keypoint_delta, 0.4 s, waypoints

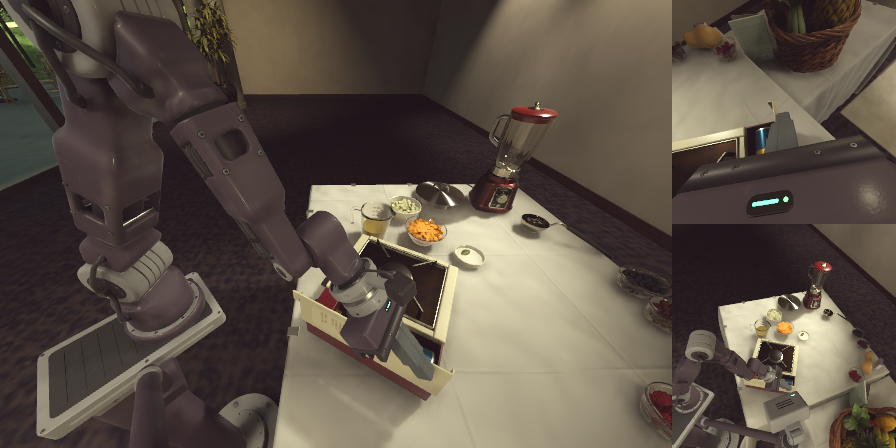R 129 379 126, 59 73 -34, -50 -1 -87, 0. Camera 548, 0 63 78, 100 0 0

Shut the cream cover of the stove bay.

R533520555496502494492498486
